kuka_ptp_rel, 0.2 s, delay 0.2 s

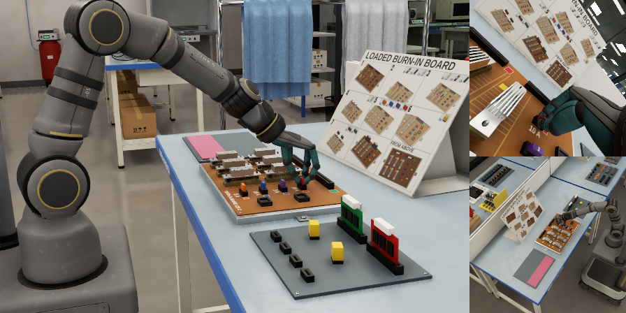R joints -13 14 6 111 -53 24 69, 538 112 838, 11 -3 -99, 99 -13 11, 1, tips 13 32 104, 18 44 106, 4 47 105. Torso joints 395. Base. Camera 143 -912 1185, 23 94 -26, 97 -25 -3

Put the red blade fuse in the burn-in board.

GRIP(6.5)
SET_thumb({thumb_x -0.2, thumb_y -2.3, thumb_z 0.3})
SET_index({index_x 0.2, index_y 2.0, index_z 0.2})
SET_middle({middle_x 0.0, middle_y 2.7, middle_z 0.5})
